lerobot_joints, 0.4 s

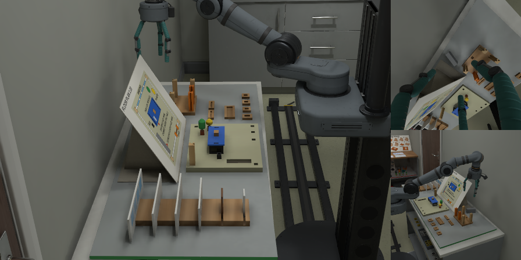R joints 23 -5 54 23 -41 132 124, 657 -172 236, 2 13 -99, -15 -98 -14, 104. Torso joints 702. Base. Camera 334 1670 958, 9 -87 -48, -100 -8 -4
{"j1.pos": 23.5, "j2.pos": -5.0, "j3.pos": 53.8, "j4.pos": 22.6, "j5.pos": -40.7, "j6.pos": 132.4, "j7.pos": 123.7, "grip.pos": 82, "t1.pos": 701.7, "forward.pos": 0.0, "left.pos": 0.0, "turn_left.pos": 0.0}

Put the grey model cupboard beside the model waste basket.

{"j1.pos": 4.1, "j2.pos": 19.8, "j3.pos": 59.2, "j4.pos": 27.9, "j5.pos": -30.3, "j6.pos": 115.1, "j7.pos": 133.3, "grip.pos": 82, "t1.pos": 702.5, "forward.pos": 0.0, "left.pos": -0.2, "turn_left.pos": 0.0}
